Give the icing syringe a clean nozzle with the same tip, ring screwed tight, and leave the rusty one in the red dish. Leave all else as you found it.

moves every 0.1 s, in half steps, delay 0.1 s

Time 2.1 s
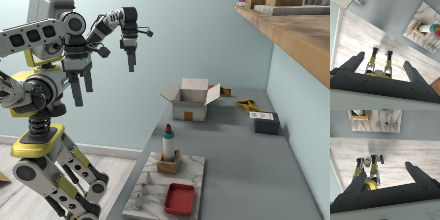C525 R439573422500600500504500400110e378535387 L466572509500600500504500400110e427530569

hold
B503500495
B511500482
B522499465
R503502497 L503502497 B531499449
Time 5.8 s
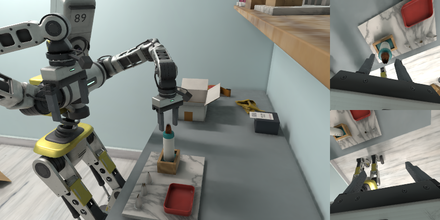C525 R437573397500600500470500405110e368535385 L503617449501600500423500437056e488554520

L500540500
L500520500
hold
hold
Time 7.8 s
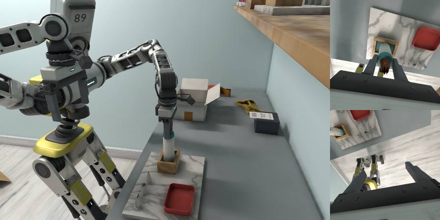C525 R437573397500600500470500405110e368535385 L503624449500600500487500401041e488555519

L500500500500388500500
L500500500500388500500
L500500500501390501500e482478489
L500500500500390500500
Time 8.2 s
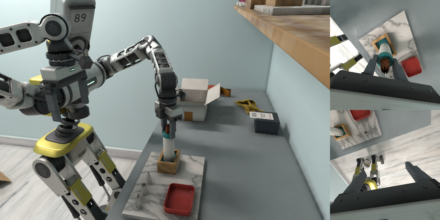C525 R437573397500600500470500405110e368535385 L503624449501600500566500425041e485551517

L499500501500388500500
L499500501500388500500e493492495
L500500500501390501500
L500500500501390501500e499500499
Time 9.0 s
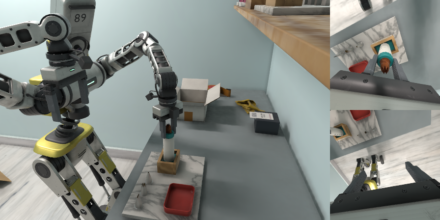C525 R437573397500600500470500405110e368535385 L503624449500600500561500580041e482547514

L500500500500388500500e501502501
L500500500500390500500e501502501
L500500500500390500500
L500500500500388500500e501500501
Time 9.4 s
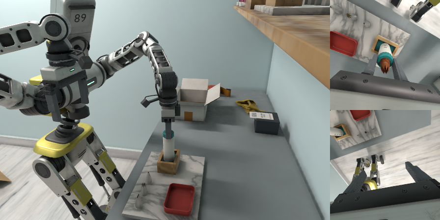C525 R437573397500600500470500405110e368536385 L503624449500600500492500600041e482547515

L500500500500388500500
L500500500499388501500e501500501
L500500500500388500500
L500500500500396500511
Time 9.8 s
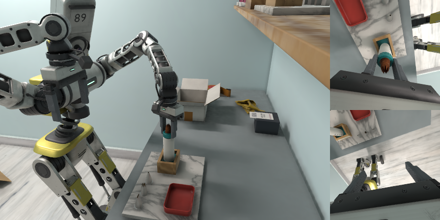C525 R437573397500600500470500405110e368535385 L503624449500600500420500561041e481546514

L500500500500436500500
L500500500500476500500
hold
hold
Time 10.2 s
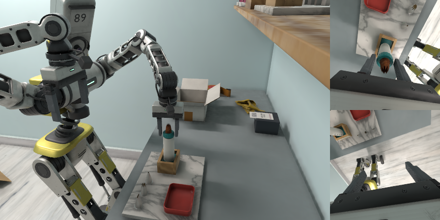C525 R437573397500600500470500405110e368535385 L503624449500600500401500514052e479544513

hold
L500500500500546500500
L500500500500590500500
L500500500500606500500
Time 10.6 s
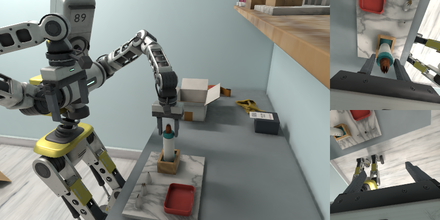C525 R437573397500600500470500405110e368535385 L503623449500600500407500537052e480545514

L500500500500606500500
L500500500500606500500
L500500500500606500500
L501500501500606500500
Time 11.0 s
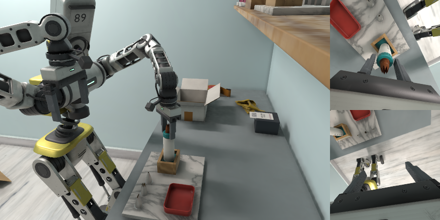C525 R437573397500600500470500405110e368535385 L503623449500600500462500592052e484550516

L500502500500606500500
L501500499500604500500
L500500500500604500500
L500500500499606499500
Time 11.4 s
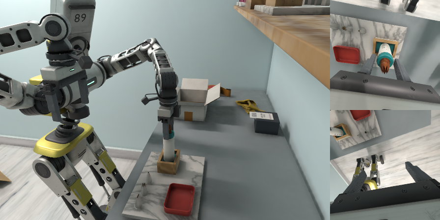C525 R437573397500600500470500405110e368535385 L503623449500600501548500588052e488555518

L500500500500608500500
L500500500500606500500e506512503
L500500500500606500500
L500500500499606501500
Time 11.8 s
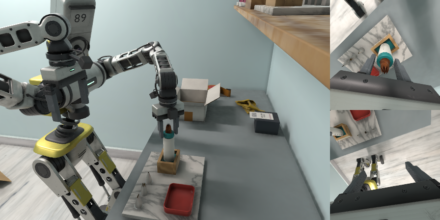C525 R437573397500600500470500405110e368536385 L503623449500600500593499536052e489557519

L500502500499606501500
L500500500500606500500
L500500500500606500500
L500500500500606500500e504510502
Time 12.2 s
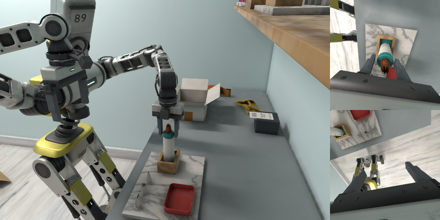C525 R437573397500600500470500405110e368536385 L503623449500600500586500449052e491562520

L500500500500606500500
L500500500500606500500
L500500500500606500500
L500500500500606500500
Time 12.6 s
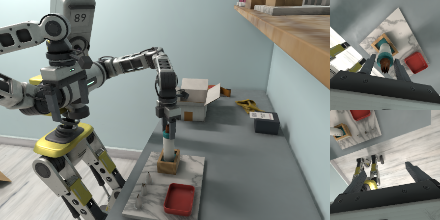C525 R437573397500600500470500405110e368535385 L503623449500600500534500406052e491564520

L500502500500598500500
L500500500500562500500
L500500500
hold
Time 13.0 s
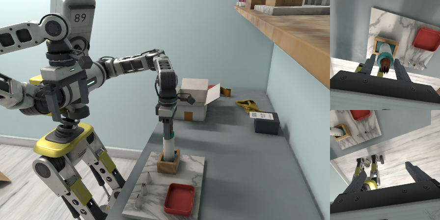C525 R437573397500600500470500405110e368535385 L503623449500600500477500403052e492566521

L500500500500500500460
L500500500500500500460
L500500500500500500460
hold
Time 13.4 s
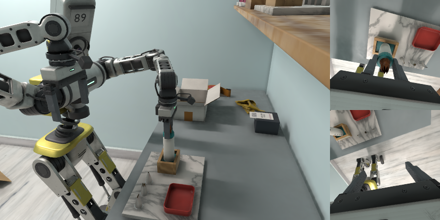C525 R437573397500600500470500405110e368535385 L503623449500600500477500403041e492566521

L500500500500492500500e497490503
L500500500500452500500
L500500500500412500500
L500500500500394500500
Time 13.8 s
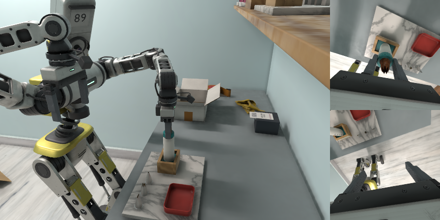C525 R437573397500600500470500405110e368535385 L503623449500600500511500401041e492564520

L500500500500390500500
L500500500500388500500
L500500500500388500500
L500500500500388500500
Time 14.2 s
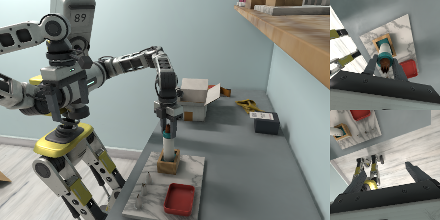C525 R437573397500600500470500405110e368535385 L503623449500600500581500441041e491562520

L500500500500388500500e493480498
L500500500500388500500
L500500500500388500500
L500500500500390500500
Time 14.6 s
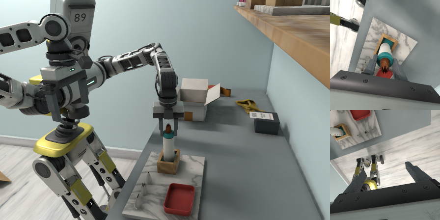C525 R437573397500600500470500405110e368535385 L503623449500600500599500511041e490559520

L500500500500390500500
L500500500500388500500
L499500501500388500500e488478492
L499500501501388501500
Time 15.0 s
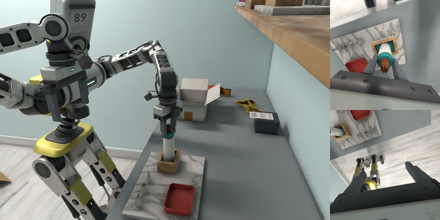C525 R437573397500600500470500405110e368535385 L503623449500600500559500581041e488556519

L500500500501388501500
L500500500501390501500
L500500500500390500500
L499500501500388500500
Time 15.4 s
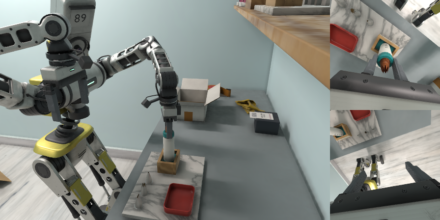C525 R437573397500600500470500405110e368536385 L503623449500600500469500595041e485551517

L500500500501388501500
L500500500501390501500
L500500500501390501500e478476485
L499500501501388501500
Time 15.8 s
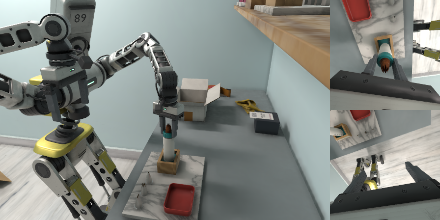C525 R437573397500600500470500405110e368536385 L503623449500600499414500550041e483548516

L497500500501396501511
L500500500500436500500
L500500500500476500500
hold
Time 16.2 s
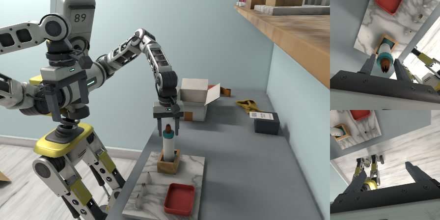C525 R437573397500600500470500405110e368535385 L503623449500600499400500492052e479544513

hold
hold
L500500500500548500500
L500500500500594500500
L501500501500610500500
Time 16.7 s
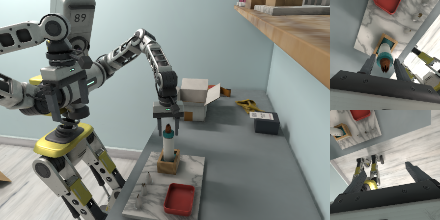C525 R437573397500600500470500405110e368535385 L503623449500600500400500505052e479544513

L500500500500610500500
L500500500500610500500
L500500500500610500500
L500500500500610500500
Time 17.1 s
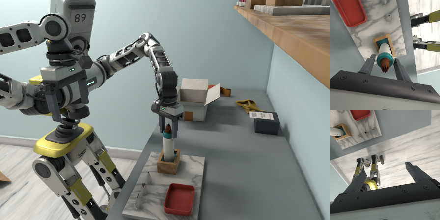C525 R437573397500600500470500405110e368535385 L503623449500600500437500577052e484549516

L500500500499612499500
L500500500499612499500
L500500500500610500500
L500500500500610500500
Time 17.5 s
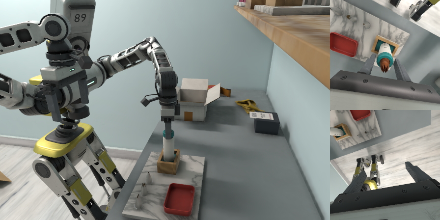C525 R437573397500600500470500405110e368535385 L503623449500600500515500599052e487553518

L500500500500610500500e507512505
L500500500500612500500
L500502500500612500500
L501500499500610500500
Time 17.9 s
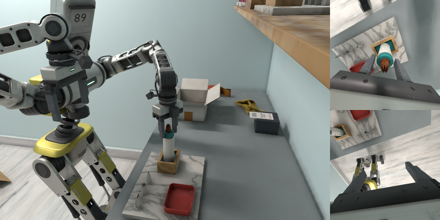C525 R437573397500600500470500405110e368535385 L503623449500600500583500555052e489557519

L500500500500610500500
L500500500500610500500
L500500500500612500500
L500500500500612500500e503508503
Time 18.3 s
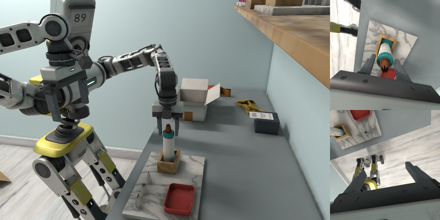C525 R437573397500600500470500405110e368535385 L503623449500600500597500476052e490561520

L500500500500610500500
L500500500499610501500
L500502500499610501500
L500500500500612500500
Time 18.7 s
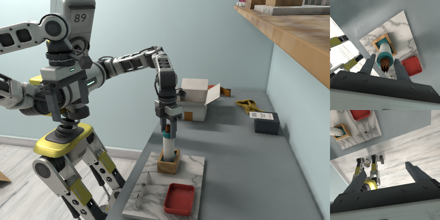C525 R437573397500600500470500405110e368536385 L503623449500600500547500412052e491563520

L500500500501604499500
L500500500500564500500
L500500500500522500500
L500500500500504500500
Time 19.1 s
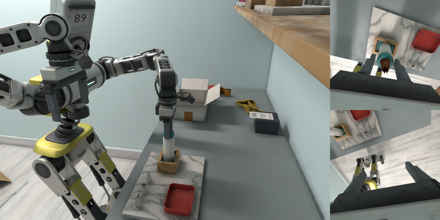C525 R437573397500600500470500405110e368535385 L503623449500600500480500402052e492566521

L499500499500500500460
L499500499500500500460
L500500500500500500460
hold
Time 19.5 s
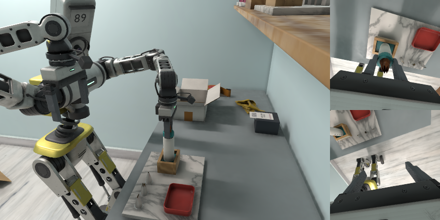C525 R437573397500600500470500405110e368535385 L503623449500600500478500402040e492566521

L500500500500492500500
L500500500500452500500
L500500500500410500500e496484498
L500500500500392500500
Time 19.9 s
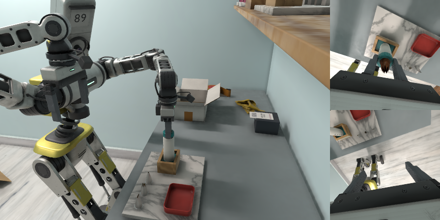C525 R437573397500600500470500405110e368535385 L503623449500600500502500400040e492566521

L500500500500390500500
L500500500500390500500
L500500500500388500500
L500500500500388500500
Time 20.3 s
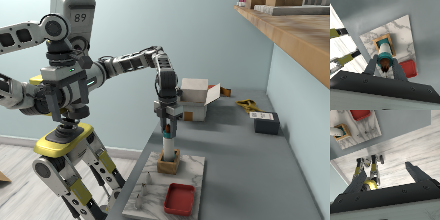C525 R437573397500600500470500405110e368535385 L503623449500600500575500434040e491562520

L500500500500388500500
L500500500500390500500e492480497
L500500500500390500500
L500500500500388500500
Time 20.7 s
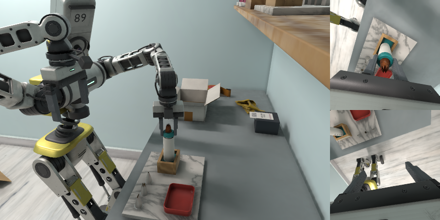C525 R437573397500600500470500405110e368535385 L503623449500600500598500522040e489558519

L500500500500388500500
L500500500500388500500
L500500500500388500500
L500500500500388500500e489480494
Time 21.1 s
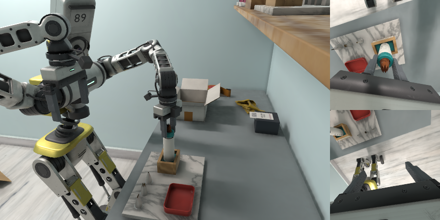C525 R437573397500600500470500405110e368535385 L503623449500600500548500587040e488555519

L500500500500390500500
L500500500500390500500
L500500500500388500500
L500500500500388500500
